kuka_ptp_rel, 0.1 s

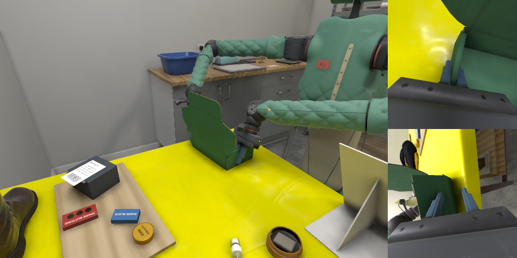R joints 88 73 -111 111 118 -18 -155, 753 -344 818, 50 66 -57, -3 -64 -77, 44. L joints 83 27 -102 107 52 -75 -92, 769 -31 778, 45 -1 -89, -2 -100 0, 9. Torso joints 595. Base. Camera 1334 440 1267, -54 -72 -44, -80 60 -1

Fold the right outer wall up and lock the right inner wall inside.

R: PTP_REL {A1 1.40, A2 -1.13, A3 -1.61, A4 0.46, A5 -0.78, A6 1.27, A7 1.94}
R: GRIP(43.9)
L: PTP_REL {A1 -0.07, A2 -0.02, A3 -0.04, A4 -0.06, A5 -0.09, A6 0.04, A7 0.03}
L: GRIP(4.7)
SET_torso({t1 1.1})
